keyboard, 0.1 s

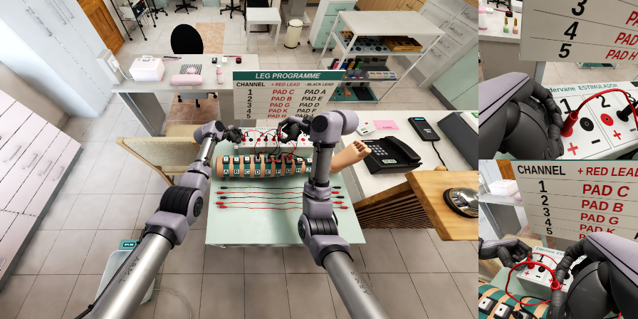R 158 506 392, -58 80 -15, -5 15 99, 1, tips 16 35 109, 22 56 110, 5 46 62, -12 43 56, -28 41 51. L 15 658 494, 73 67 -15, -7 -15 -99, 0, tips 13 -45 106, 21 -51 108, 5 -44 69, -11 -40 61, -27 -38 56. Base. Head 0 60. Camera 1579, 0 87 50, 100 0 0

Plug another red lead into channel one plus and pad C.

R> x1 L> thumb -1 1 0
